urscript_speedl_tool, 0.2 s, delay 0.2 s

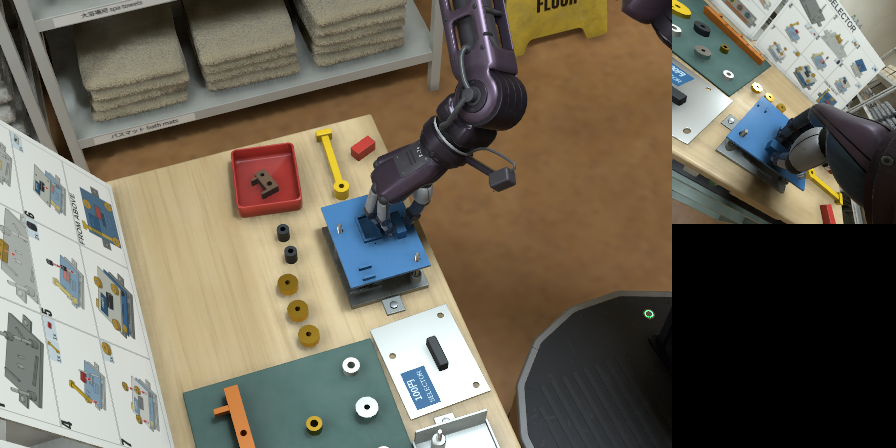R 44 1007 725, -6 100 -2, -96 -6 -27, 7, tips 13 29 104, 20 48 106, 6 49 105, -8 35 48, -18 35 43. Base. Camera 1923, -2 81 58, 100 3 0

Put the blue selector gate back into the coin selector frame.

speedl(in_tool([-0.002, -0.005, 0.027, 0.00, 0.00, 0.00]), a=5)
rq_move(255)
set_thumb([0.000, 0.000, 0.000])
set_index([0.000, 0.000, 0.000])
set_middle([0.000, 0.000, 0.000])
set_ring([0.000, 0.000, 0.000])
set_little([0.000, 0.000, 0.000])
set_base([0.000, 0.000, 0.00])
